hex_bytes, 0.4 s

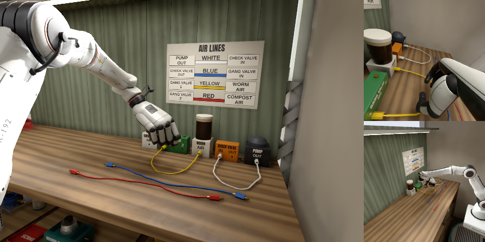R -57 247 748, 18 95 24, 78 1 -62, 18, tips 24 39 155, 24 94 157, 9 62 105, -14 57 94, -30 55 84. Base. Camera 329, 1 19 98, 100 -4 0

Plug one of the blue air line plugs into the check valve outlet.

7E2AE57C36E5835B5BDE5800800800800800800800800800800800800800800800800800800
